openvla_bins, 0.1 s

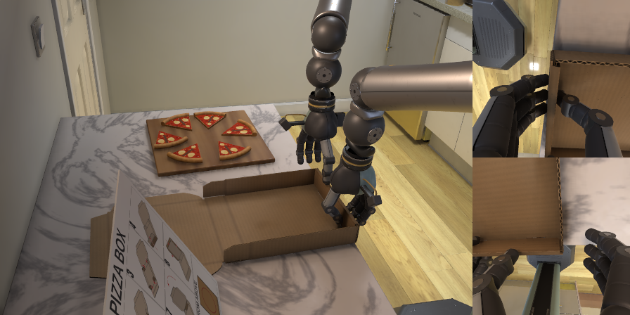R 194 22 1151, 2 90 43, -22 -42 88, 92, tips 0 -55 145, 23 54 147, 0 54 147, -23 54 147. L 234 130 1044, -3 81 58, -97 11 -19, 4, tips 0 12 143, 23 -10 145, 0 -10 145, -23 -10 145. Base. Camera 667, 1 -86 -51

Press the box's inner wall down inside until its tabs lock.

128 131 129 128 128 128 186 128 128 128 128 128 128 128 128 128 128 128 128 128 129 129 128 128 128 1 128 128 128 128 128 128 128 128 128 128 128 128 128 128 128
